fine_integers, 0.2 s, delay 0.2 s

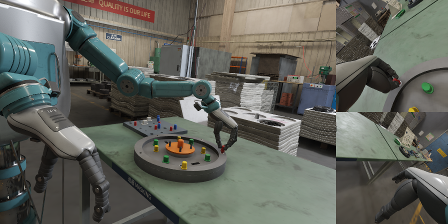R 473 -206 137, 0 0 -100, 100 0 0, 96, tips 15 -12 123, 21 106 124, 4 106 125. L 658 347 71, 0 0 -100, -100 -9 0, 3, tips 16 -37 124, 24 -55 126, 6 -54 125. Base. Camera 693 -434 342, -31 93 -21, 94 34 9
47326,-20630,13708,22208,22220,-5,9600,1503,-1202,12308,2121,10563,12425,404,10632,12533,65832,34658,7113,23149,-21215,-72,297,1592,-3663,12405,2406,-5540,12597,622,-5381,12493,0,0,0

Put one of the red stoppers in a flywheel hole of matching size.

47355,-20626,13718,22209,22221,-4,9600,1500,-1198,12309,2123,10560,12426,403,10630,12534,65795,34591,6779,23160,-21221,-64,0,1592,-5063,11905,2150,-4489,12202,595,-4841,12201,-14,2,2
